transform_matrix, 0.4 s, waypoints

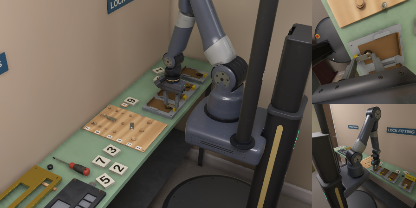R 316 -51 38, -1 0 -100, 100 -8 -1, 45. Base. Camera -260 1253 1008, 37 -74 -57, -89 -46 2
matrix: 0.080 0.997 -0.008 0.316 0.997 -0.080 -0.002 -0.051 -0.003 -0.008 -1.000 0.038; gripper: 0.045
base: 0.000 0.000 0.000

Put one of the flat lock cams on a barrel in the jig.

matrix: 0.080 0.997 -0.008 0.316 0.997 -0.080 -0.002 -0.051 -0.002 -0.008 -1.000 0.038; gripper: 0.060
